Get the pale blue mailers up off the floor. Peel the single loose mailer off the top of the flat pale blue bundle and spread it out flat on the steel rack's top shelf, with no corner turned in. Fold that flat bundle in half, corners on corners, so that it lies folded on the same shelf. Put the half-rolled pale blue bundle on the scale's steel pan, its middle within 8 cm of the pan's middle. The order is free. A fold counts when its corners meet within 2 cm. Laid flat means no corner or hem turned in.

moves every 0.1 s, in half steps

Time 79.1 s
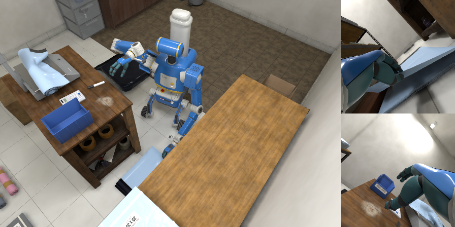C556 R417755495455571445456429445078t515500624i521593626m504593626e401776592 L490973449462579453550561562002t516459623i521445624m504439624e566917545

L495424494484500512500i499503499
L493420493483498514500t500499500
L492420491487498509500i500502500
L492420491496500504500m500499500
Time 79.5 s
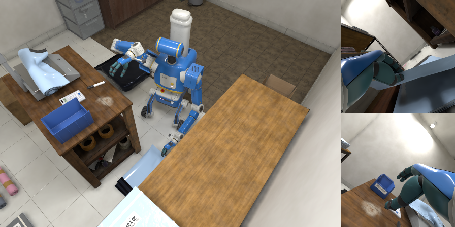C556 R417755495455571445456429445078t515500624i521593626m504593626e401776592 L489958447457572445545569556002t515459623i521445625m504439624e568917549

L491418487501500499500
L489418488504500496500
L488420487504500496500
L491420487504502496500m500501500
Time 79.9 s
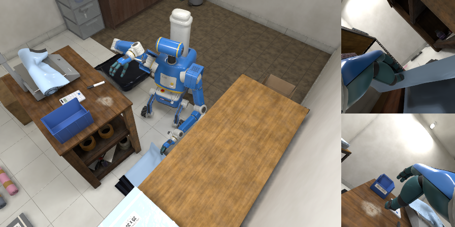C556 R417755495455571445456429445078t515500624i521593626m504593626e401776592 L487943444459575448547567558003t515459623i521445625m504438624e574914544

L489420485506500497500e530470450
L489418485507500496500e526466446
L489420488506500495500e520466448
L489420488506502495500
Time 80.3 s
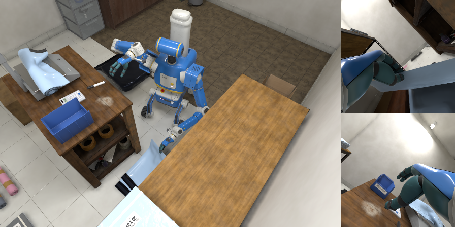C556 R417755495455571445456429445078t515500624i521593626m504593626e401777592 L485927442461578451549563561002t515459623i521445625m504439624e579908534

L489420488504500496500
L489420485506500497500
L489422488506500497500
L491426487504500496500
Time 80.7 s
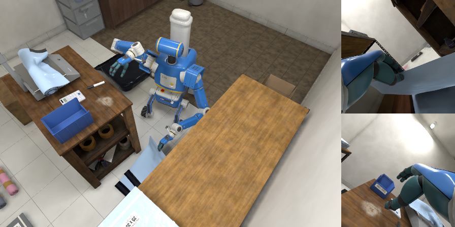C556 R417755495455571445456429445078t515500624i521593626m504593626e401777592 L483912439463581454550559563002t515459623i521445625m504439624e581901524

L493444493504500496500
L496468496
hold
hold
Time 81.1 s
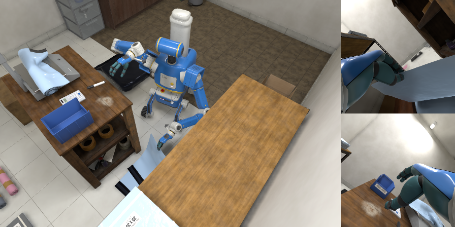C556 R417755495455571445456429445078t515500624i521593626m504593626e401777592 L482907438464582455551557564002t515459623i521445625m504439624e581897520

hold
hold
hold
hold
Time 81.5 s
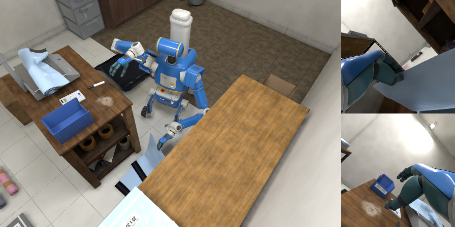C556 R417755495455571445456429445078t515500624i521593626m504593626e401777592 L482907438464582455551557564002t515459623i521445625m504439624e581897520

hold
hold
hold
hold
R500494503 L501494501
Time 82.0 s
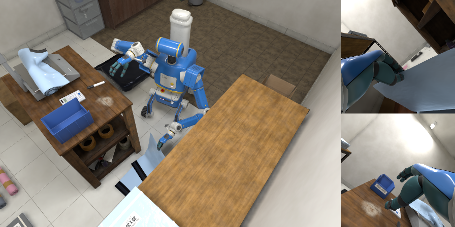C556 R417755495455571445456429445078t515500624i521593626m504593626e401777592 L482907438464582455551557564002t515459623i521445625m504439624e581897520

R500488503e499492499 L500488500e501488499
R501478501e499482499 L500478500e501478499
R501470501e499470499 L500468500e500470500
R500462503e500464500 L501460501e500464500
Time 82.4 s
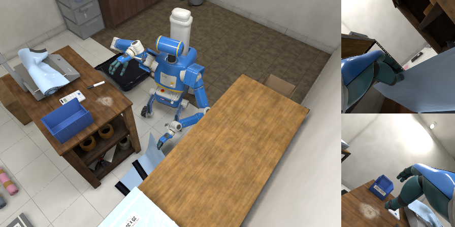C556 R417751495455571445456429445078t515500624i521593626m504593626e401773592 L482903438464582455551557564002t515459623i521445625m504439624e581894520

R500452503e501458499 L501452501e500458500
R500444503e503454497 L500444500e500452497
R501442501e504452496 L499440501e499450496
R501448501e501454499 L499446501e500452497
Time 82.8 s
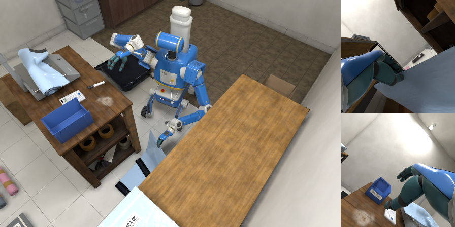C556 R417740495455571445456429445078t515500624i521593626m504593626e402764592 L482892438464582455551557564002t515459623i521445625m504439624e581885519

R500452503e500456500 L500452503e500456500
R500456503e499458499 L500456500e500458500
R500452503e500456497 L500452500e500456500
R500452503e500456497 L500450500e499454499
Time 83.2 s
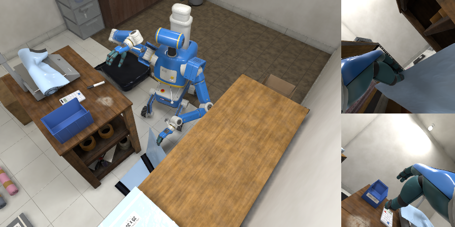C556 R417731495455571445456429445078t515500624i521593626m504593626e402756592 L482883438464582455551557564002t515459623i521445625m504439624e581876519

R501452501e499454499 L501452501e500454500
R500452503e500454500 L501452501e500454500
R499454501e500454500 L501454501e499456501
R500452503e501456499 L499450501e499456499
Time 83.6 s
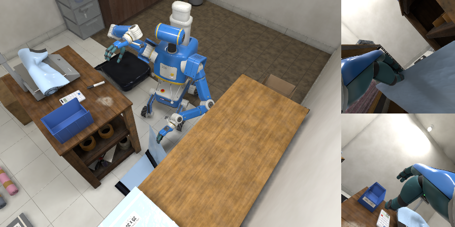C556 R417722495455571445456429445078t515500624i521593626m504593626e402746592 L482874438464582455551557564002t515459623i521445625m504439624e581867519

R501452501e500458497 L499452501e499456499
R501452501e500456497 L499452501e499456499
R500456503e499456499 L501456501e499456501
R500454503e499454499 L501452501e500454500
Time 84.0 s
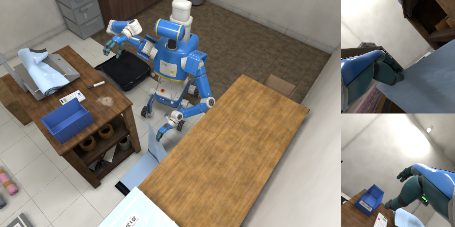C556 R418713495455571445456429445078t515500624i521593626m504593626e402737592 L482866438464582455551557564002t515459623i521445625m504439624e581858519

R500450503e499454499 L501450501e500454500
R500452503e499454499 L500450500e499454499
R500452503e500456500 L499452501e497456500
R500454503e500456500 L499452501e499456499
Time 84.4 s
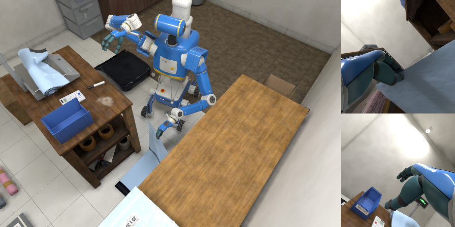C556 R417704495455571445456429445078t515500624i521593626m504593626e402728592 L482857438464582455551557564002t515459623i521445625m504439624e581849519

R500452503e501456499 L500452503e500454500
R500454503e500456497 L501452501e500454500
R500452503e500456497 L501452501e500454500
R500454503e500456497 L500452500e499456499
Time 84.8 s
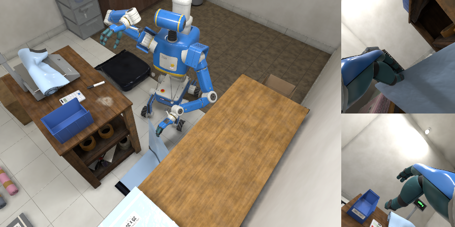C556 R417695495455571445456429445078t515500624i521593626m504593626e402720592 L482848438464582455551557564002t515459623i521445625m504439624e581840519

R500452503e501456499 L500452500e499456499
R500454503e501456499 L499454501e499458499
R500454503e499456499 L500454503e499458501
R501458501e497458500 L500458503e499458501
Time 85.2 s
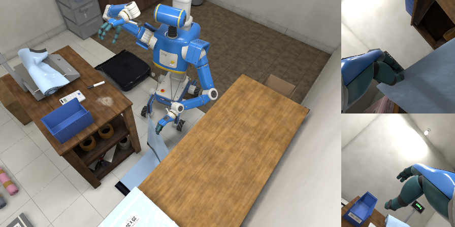C556 R417687495455571445456429445078t515500624i521593626m504593626e402711592 L482839438464582455551557564002t515459623i521445625m504439624e581831519

R500464503e494460500 L501464501e498460504
R500472503e496468501 L500472500e499466501
R500482503e497480500 L501482501e499480501
hold
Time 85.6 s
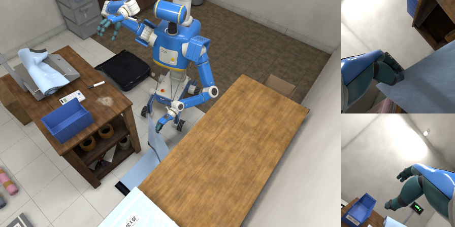C556 R417683495455571445456429445078t515500624i521593626m504593626e401704592 L482835438464582455551557564002t515459623i521445625m504439624e581825520

hold
L499494501
hold
hold
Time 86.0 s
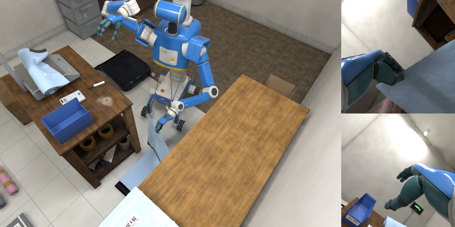C556 R417683495455571445456429445078t515500624i521593626m504593626e401704592 L482835438464582455551557564002t515459623i521445625m504439624e581825520

hold
R500494503
R500490503e500494497 L501490501e499492499
R500482503e500486497 L501480501e499484499
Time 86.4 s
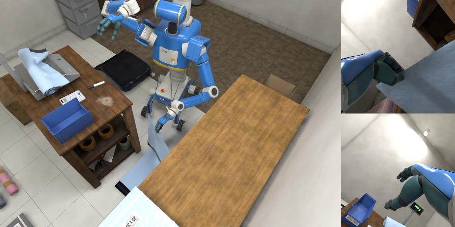C556 R417682495455571445456429445078t515500624i521593626m504593626e401704592 L482834438464582455551557564002t515459623i521445625m504439624e581824520

R500472503e499476499 L501470501e499474499
R500464503e500468500 L500464503e499466499
R500456503e501460499 L499456501e499458499
R500448503e501454499 L499448501e500454497
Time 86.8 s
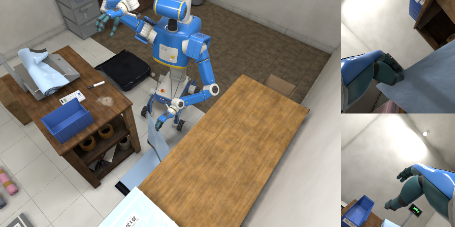C556 R417674495455571445456429445078t515500624i521593626m504593626e402698592 L482827438464582455551557564002t515459623i521445625m504439624e581818520

R501440504e504452496 L501440501e499450496
R501442504e504452496 L501442501e500450497
R500448503e500454497 L501448501e499452499
R500450503e500454497 L499450501e499452499
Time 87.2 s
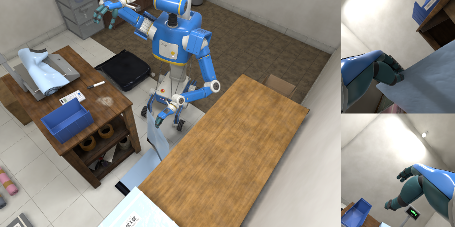C556 R417664495455571445456429445078t515500624i521593626m504593626e402688592 L482816438464582455551557564002t515459623i521445625m504439624e581808519

R500452503e500454497 L499450501e499454499
R500454503e500456500 L500452503e499456499
R500456503e500456500 L501456501e499458501
R500452503e499456499 L501454501e500456500
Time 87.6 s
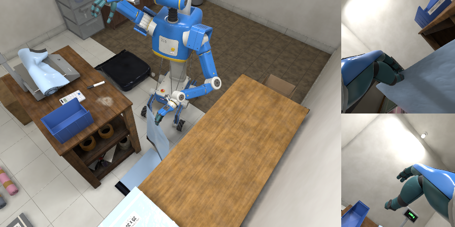C556 R417655495455571445456429445078t515500624i521593626m504593626e402679592 L482807438464582455551557564002t515459623i521445625m504439624e581799519

R500450503e500456497 L501450501e499454499
R500452503e500456497 L500450503e499454499
R500456503e499456499 L499452501e499456499
R500452503e501454499 L499452501e499454499
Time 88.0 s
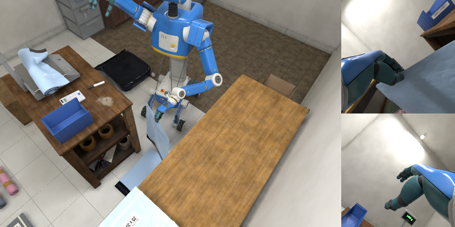C556 R417646495455571445456429445078t515500624i521593626m504593626e402670592 L482798438464582455551557564002t515459623i521445625m504439624e581791519

R500452503e501454499 L500452503e499454499
R501452504e500456497 L501454501e500456500
R501454504e500456497 L501452501e499456499
R500454503e500458497 L501452501e499456499
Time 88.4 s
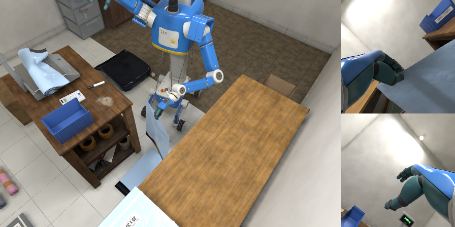C556 R417637495455571445456429445078t515500624i521593626m504593626e402661592 L482789438464582455551557564002t515459623i521445625m504439624e581782519

R500456503e499456499 L500454503e499456499
R500454503e499456499 L500454503e497456500
R500454503e499456499 L500454503e497456500
R500450503e500454497 L499450501e499454499
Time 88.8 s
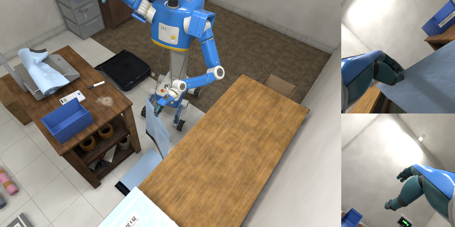C556 R417629495455571445456429445078t515500624i521593626m504593626e402652592 L482781438464582455551557564002t515459623i521445625m504439624e581773519

R500448503e500454497 L499448501e499452499
R500450503e501454499 L501448501e499452499
R500454503e500456500 L501452501e500454500
R501452504e500456500 L501452501e499454499
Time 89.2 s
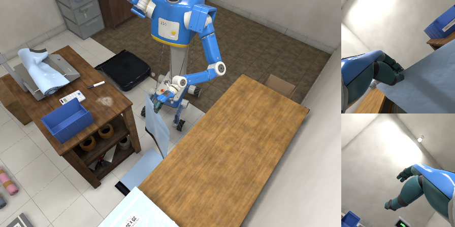C556 R417619495455571445456429445078t515500624i521593626m504593626e402643592 L482771438464582455551557564002t515459623i521445625m504439624e581764519

R501452504e499456499 L500454503e499456499
R500454503e499456499 L500454503e497456500
R500462503e496458498 L500462503e497458503
R500472503e494466500 L500470503e497466503
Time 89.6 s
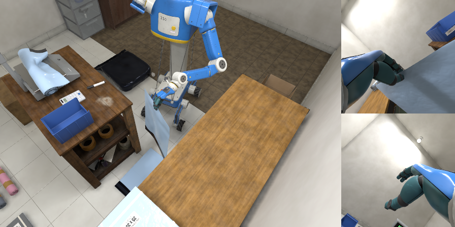C556 R418611495455571445456429445078t515500624i521593626m504593626e402634592 L482764438464582455551557564002t515459623i521445625m504439624e581755519

R498480504e497478500 L500480503e499478501
hold
hold
L500494500
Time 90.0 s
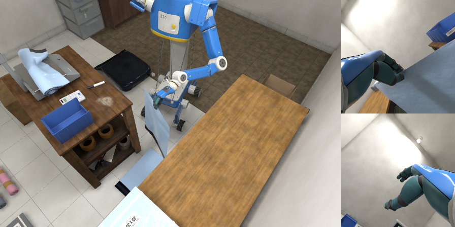C556 R417610495455571445456429445078t515500624i521593626m504593626e401632592 L482762438464582455551557564002t515459623i521445625m504439624e581752520

hold
hold
hold
R500500503t500501500i500499500m500499500 L500492503
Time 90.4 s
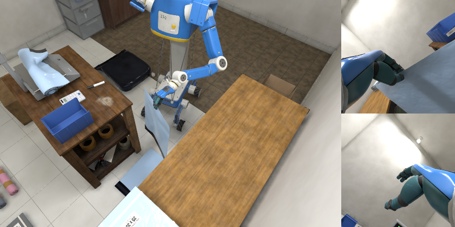C556 R417610495455571445456429445078t515500624i521593626m504593626e401632592 L482762438464582455551557564002t515459623i521445625m504439624e581752520

R491522503500498500500t500512500i500489500m500488500 L499476501
R480546502500494500500 L497456500501500499500
R466570502500492500500t500511500i500489500m500488500 L494440497
R459580503499492499500t500503500i500496500m500495500 L493432496502498496500
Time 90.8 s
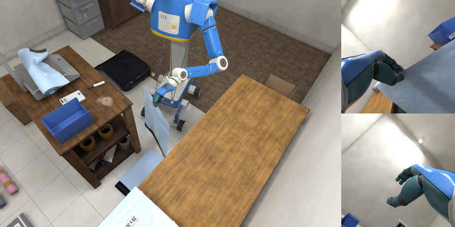C556 R413620494457570443458429443054t515512625i521581626m504580626e396636595 L482754437465583456551556565002t515459623i521445625m504439624e581749517

R459588503500492500500t500503500i500495500m500496500e455542534 L493428496
R462588503500492500500t500503500i500497500e458542537 L493424496501498499500
R463586502501490499500t500499500i500499500m500499500e462542535 L494426497501498499500
R463586502501490499500t500505499i500496499m500498499e463544534 L496424496503498497500
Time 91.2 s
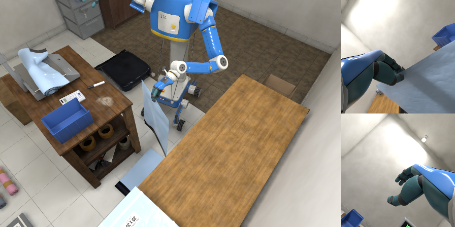C556 R406638494461571441462429441049t515513625i521578626m504578626e387645602 L480740436467584456551555566002t515459623i521445625m504439624e579743510

R463586502500490500500t500500499i500499500m500500499e469542534 L496426496
R463586502500492500500t500505500i500497500m500499500 L496428496501498499500
R462586500499492499500t500500501i500502500m500501500 L496428496501498499500
R462586500500492497500 L496426496
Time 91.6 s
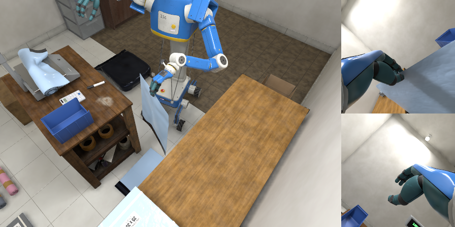C556 R398656494465570438465429439045t515517625i521577625m504577625e381653609 L479726435468585457551553567002t515459623i521445625m504439624e576736504

R463586502500490500500t500499500i500502500m500501500 L496426496504498499500
R463586502500490500500 L496426496
R466588502500490500500 L496426496503498497500
R469588502501492499500e488528525 L496428496
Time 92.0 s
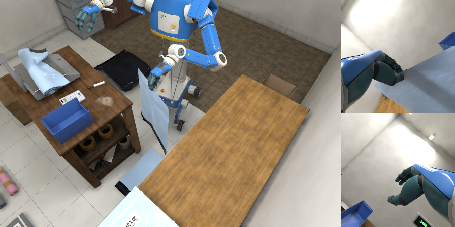C556 R391674493469571436469429437047t515516624i521578625m504578625e377661615 L478712434470586459551551569002t515459623i521445625m504439624e572727499

R476590503501494499500e492522515 L497426497
R486590505503496497500 L499424499500498500500
R497590508507500496500 L501428499
R505590509512504495500 L501430499
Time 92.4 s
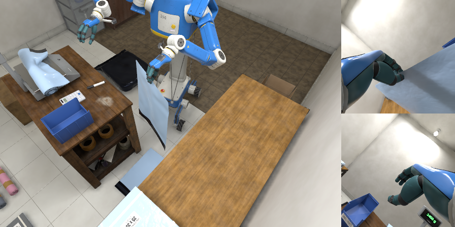C556 R388693494471573438468432434047t515516624i521578625m504578625e376666618 L478698433471586459551550570002t515459623i521445625m504439624e568719494

R512590510513506493500 L503432500
R517590509513508493500 L503432500499500501500
R518590511513508493500 L504432502
R519590512513508493500e496520463 L506432500
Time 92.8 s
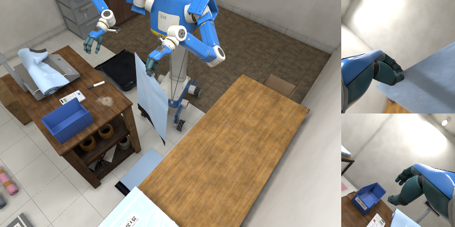C556 R391712496472580447462440430047t515516624i521578625m504578625e374670613 L478686433470586458551551570002t515459623i521445625m504439624e565711492

R518590513513508493500e496518466 L504432502499500501500
R519590512513506493500e497522462 L503432500
R518590511513506493500e496526463 L504432502499500501500
R518592511513508493500 L504432502499500501500
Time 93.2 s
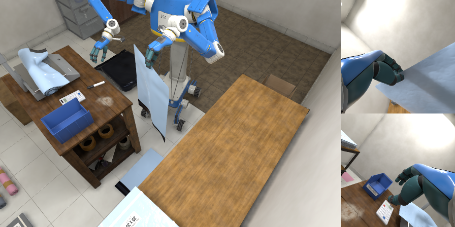C556 R394730499474585455456448427047t515516624i521578625m504578625e374674606 L478673432470586458550552569002t515459623i521445625m504439624e562703490

R517590512512508492500 L504432502
R518590511512506492500 L503432500499500501500
R515580510512506495500 L503438500
R514566509510506496500e503528465 L503448503497500500500
